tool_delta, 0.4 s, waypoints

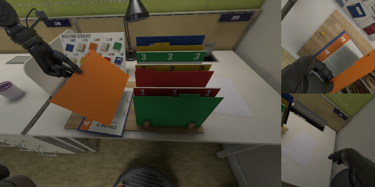R 529 112 93, 0 100 0, 22 0 98, 96, tips 15 -12 123, 21 106 124, 4 106 125, -13 107 122, -28 104 102. L -256 244 328, 84 52 -14, 51 -86 -11, 0, tips 16 -42 122, 23 -54 124, 6 -54 123, -10 -42 56, -22 -42 51. Base. Head 13 40. Camera 496, -3 76 64, 100 4 0

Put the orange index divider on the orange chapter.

R500500500 L496414542465502497500t501488495i499506497m500504498r500500500l500500500 B500500500 E500500
